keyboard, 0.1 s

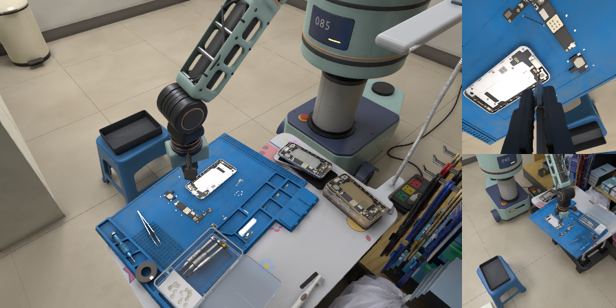R -107 600 510, -4 100 9, -93 0 -37, 10. Camera 1083, -1 71 70, 100 1 0

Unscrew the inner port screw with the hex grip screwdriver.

> a1 e12 x10
